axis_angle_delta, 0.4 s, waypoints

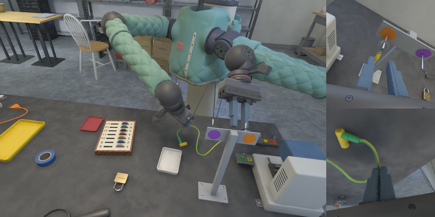R 575 409 60, -49 5 -87, -11 -99 1, 3. L 629 630 237, 63 52 -58, 73 -65 22, 22. Camera 1054 768 560, -56 -59 -58, -74 67 4

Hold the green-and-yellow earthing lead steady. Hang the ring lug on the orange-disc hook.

right position: 0.0 0.0 -2.5; rotation: 0.82 -0.56 0.11 0.2; gripper: 0.0
left position: -3.0 -2.4 4.3; gripper: 4.8
